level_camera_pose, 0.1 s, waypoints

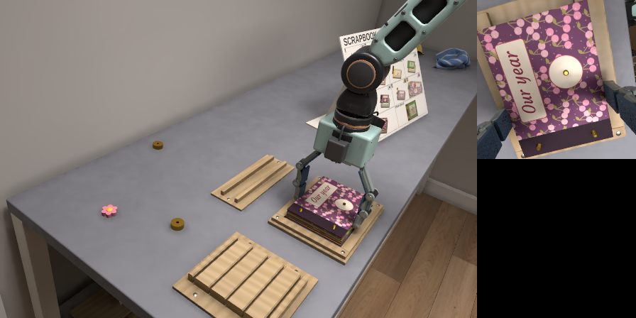R 230 481 627, 0 100 -1, 81 -1 -59, 114. Camera 519, 6 53 85, 99 -11 0
R557620407500600499581499441114

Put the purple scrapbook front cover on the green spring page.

R558620407500600499581500441125
